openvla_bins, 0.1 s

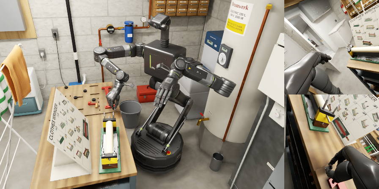R -192 89 1423, -3 84 53, -61 41 -68, 2, tips 15 34 124, 16 59 126, 6 44 68, -10 40 59, -21 40 54. L 97 39 1078, -20 95 25, 46 -13 88, 96, tips 15 12 123, 21 -106 124, 4 -106 125, -13 -107 122, -28 -104 102. Base. Camera 881, 3 -84 -54

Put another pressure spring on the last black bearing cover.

126 125 115 128 128 128 0 128 128 128 128 128 128 128 128 128 128 128 128 128 128 128 128 128 128 128 128 128 255 128 128 128 128 128 128 128 128 128 128 128 128 128 128 128 128 128 128
